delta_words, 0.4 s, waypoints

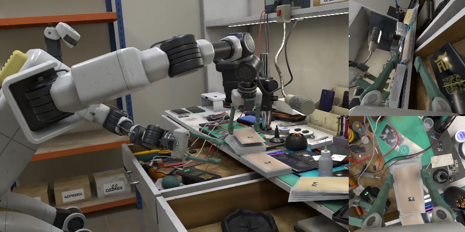R 233 351 1312, -3 92 38, 100 0 9, 83. L 114 387 1165, 87 14 -47, -20 98 -8, 48. Camera 409, -2 21 98, 100 8 0

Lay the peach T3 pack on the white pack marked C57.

R down 12 away 8 tipaway 0 close 3 L right 0
